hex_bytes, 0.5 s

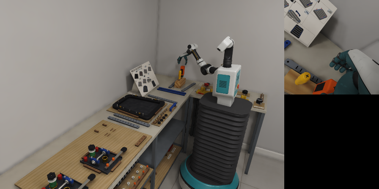R 470 703 2398, 0 100 0, -89 0 46, 64, tips 15 7 124, 21 86 125, 4 86 125, -12 87 122, -27 89 109. Base. Camera 1773, 1 42 91, 100 -2 0

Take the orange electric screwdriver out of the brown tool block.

7FF7FF8008008008005608008008008008008008008008008008008008008008007F06327D3
